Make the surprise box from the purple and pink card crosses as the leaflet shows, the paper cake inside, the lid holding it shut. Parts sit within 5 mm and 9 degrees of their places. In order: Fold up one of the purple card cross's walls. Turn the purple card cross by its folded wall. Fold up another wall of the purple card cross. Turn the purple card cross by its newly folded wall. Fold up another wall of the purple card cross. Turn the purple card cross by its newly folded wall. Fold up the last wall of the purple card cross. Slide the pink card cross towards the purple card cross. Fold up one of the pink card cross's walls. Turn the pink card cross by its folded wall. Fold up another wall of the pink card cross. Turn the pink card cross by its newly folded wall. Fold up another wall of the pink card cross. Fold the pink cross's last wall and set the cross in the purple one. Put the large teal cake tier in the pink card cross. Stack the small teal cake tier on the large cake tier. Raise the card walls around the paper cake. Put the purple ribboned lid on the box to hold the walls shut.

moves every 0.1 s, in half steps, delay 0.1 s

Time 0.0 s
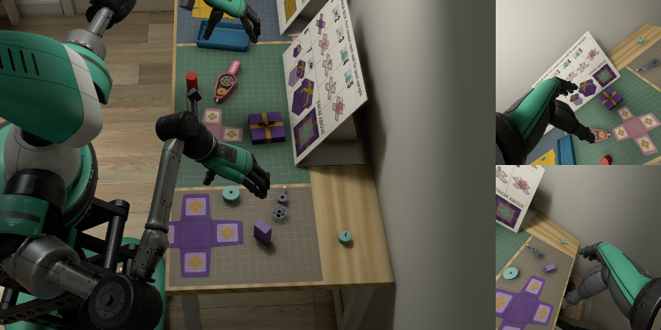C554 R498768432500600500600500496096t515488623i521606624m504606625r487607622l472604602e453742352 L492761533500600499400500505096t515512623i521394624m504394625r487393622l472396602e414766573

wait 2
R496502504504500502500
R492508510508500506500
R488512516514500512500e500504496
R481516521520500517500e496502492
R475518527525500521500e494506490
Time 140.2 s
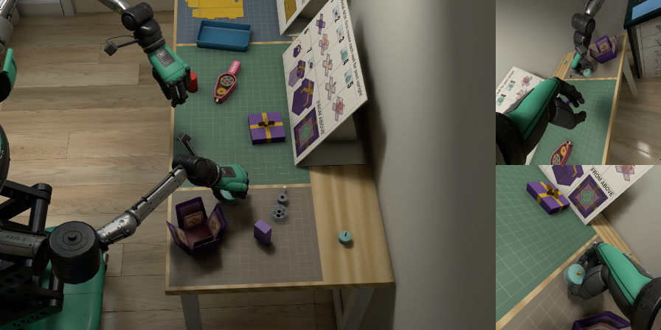C554 R494833467501600500591499540025t515518624i515572625m506544570r490540563l479539557e419768390 L454798515506600494431508572014t515468624i523438626m506439625r490460566l479461560e364742578

Rm500500497r500500497l500500498
Rm500500497r500500497l500500498
R498494500
R498484500m500500497r500501497l500501498
R500468500
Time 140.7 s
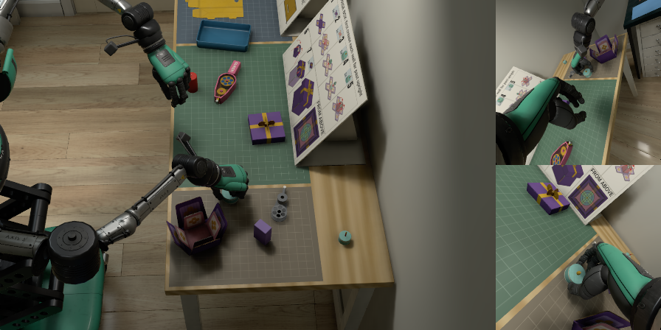C554 R493832467501600500591499540025t515518624i515572625m506544566r490540559l479540553e419768389 L454798515506600494431508572014t515468624i523438626m506439625r490460566l479461560e364742578

R500452500
R498438500m500501498r499501499l500501499
R498428500e500464496
R498430500
R500432500r500502499l500501499
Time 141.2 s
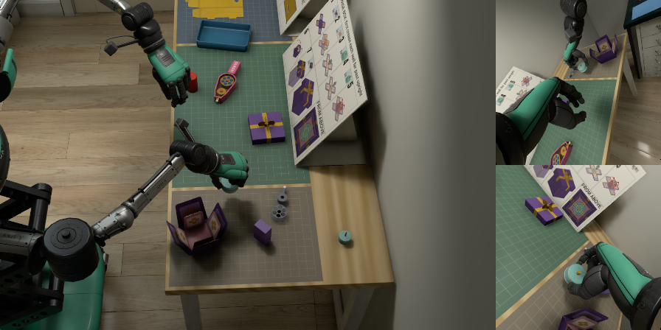C554 R494817467501600500592499540025t515518624i515572625m506545563r490542557l478541551e419762388 L454798515506600494431508572014t515468624i523438626m506439625r490460566l479461560e364742578

R500444500
R500460500
R498478502
R498490500
hold
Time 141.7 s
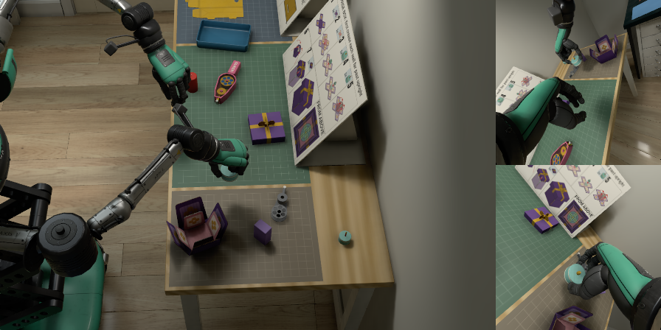C554 R493807467501600500592499540025t515518624i515572625m506545562r490543556l478542551e419757388 L454798515506600494431509572014t515468624i523438626m506439625r490460566l479461560e364742578

hold
hold
R485500478
R467500453
R450500427e472490415
R438500414500500502500
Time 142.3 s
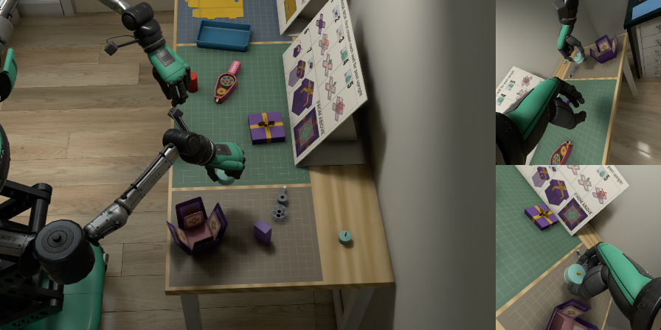C554 R490807462501600500592499540025t515518624i515572625m506545562r490543556l478542551e418757382 L455798515506600494431509572014t515468624i523438626m506439625r490460566l479461560e364742578

R438506416
R444514426
R458522443500498502500
R469524459
R483518476
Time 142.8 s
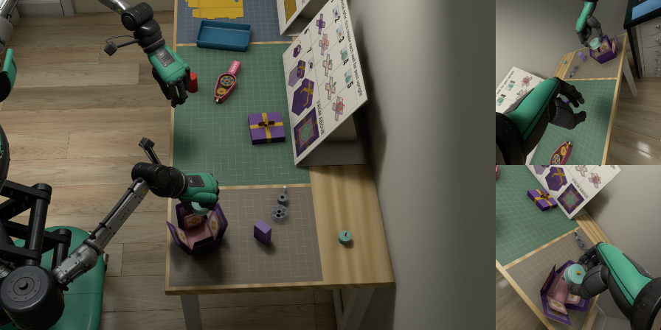C554 R477809442501600500591499540025t515518624i515572625m506545562r490543556l478542551e407758360 L454798515506600494431509572014t515468624i523438626m506439625r490460566l479461560e364742578

R490510488
hold
hold
hold
R502510490
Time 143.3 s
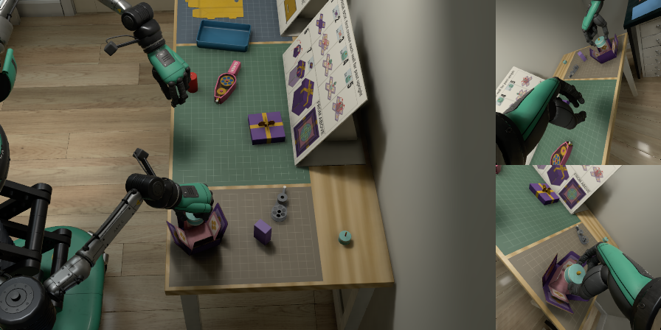C554 R474812439500600500591500541025t515518624i515572625m506545562r490543556l478542551e405759356 L454798515506600494431509572014t515468624i523438626m506439625r490460566l479461560e364742578

R504524482
R505540480e494510492
R502546486500502500500e496510494
R500548494
R500548500
